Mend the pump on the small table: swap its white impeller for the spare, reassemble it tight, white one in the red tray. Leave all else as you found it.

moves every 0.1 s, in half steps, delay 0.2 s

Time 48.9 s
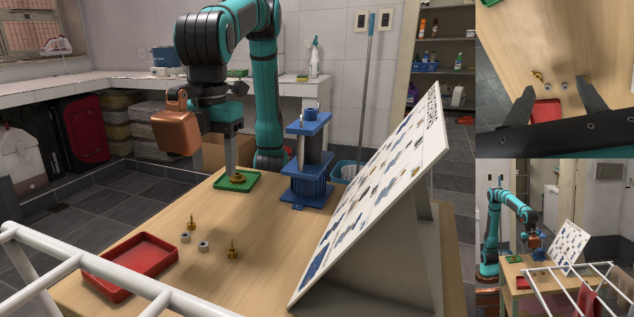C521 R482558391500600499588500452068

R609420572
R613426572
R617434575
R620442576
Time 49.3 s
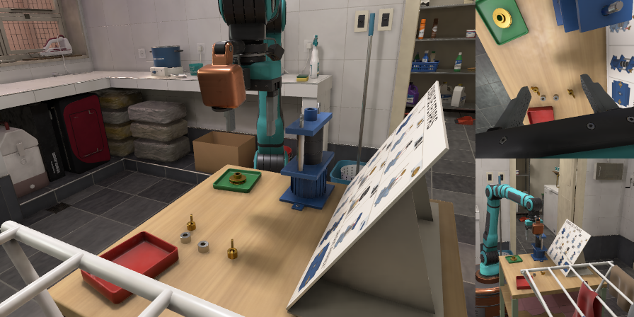C521 R500544402500600500588500452076

R617464575
R607488569
R585524554
R553562534
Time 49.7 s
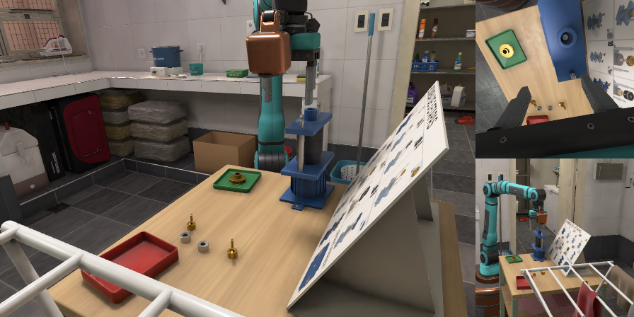C521 R520534415499600500587500452076

R526580518
R508576507
R502550504
R499524503
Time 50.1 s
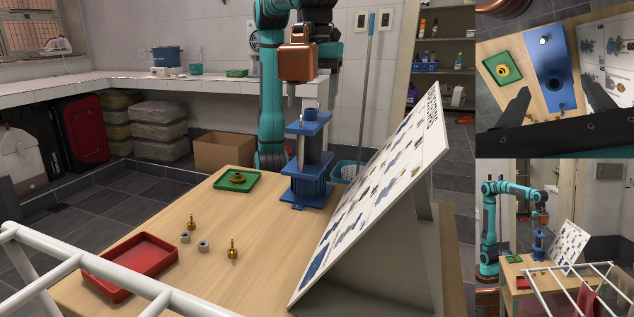C521 R532542422500600500588500452076

hold
hold
R499498503
hold
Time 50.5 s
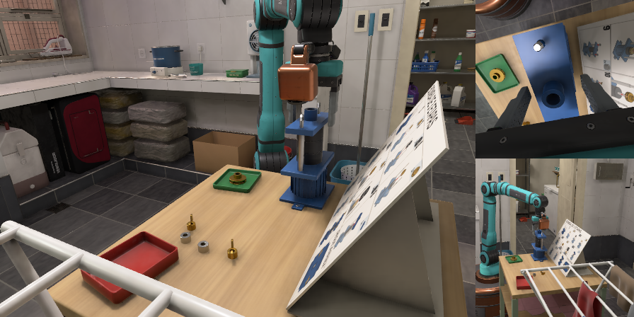C521 R532548422500600500588500452076

hold
hold
R499498503
hold
R497498504
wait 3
R501498502500500500460
R501498502500500500460
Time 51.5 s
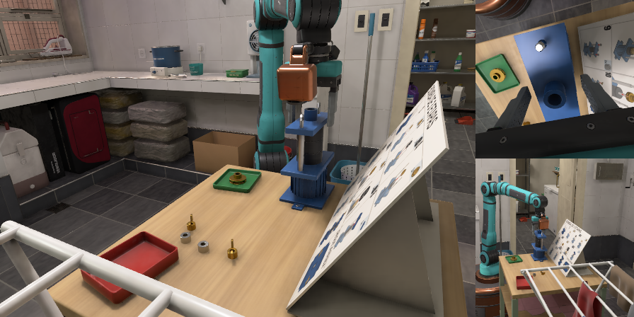C521 R532549423500600500588500452076

R501498502500500500460
R498498501500500500460
R498494501500500500490
R499474503500500500490
R499448503500500500490
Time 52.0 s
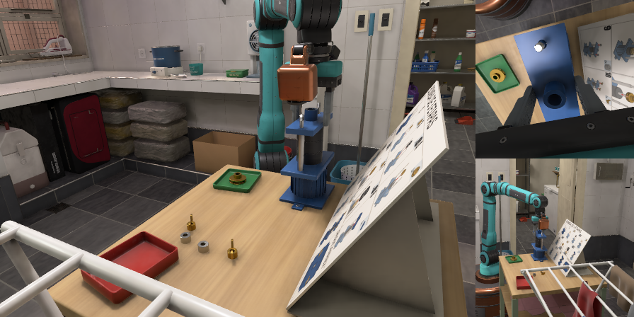C521 R532549422500600500588500452058

R499418503
R496402500
R477406492
R453422480
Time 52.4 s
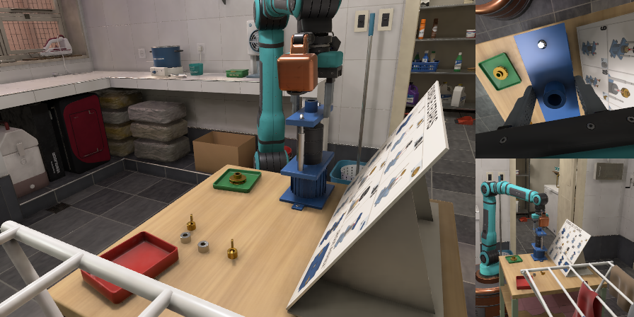C521 R532542423500600500588500452058

R417462466
R395502455
R389548452
R397580459498500501500
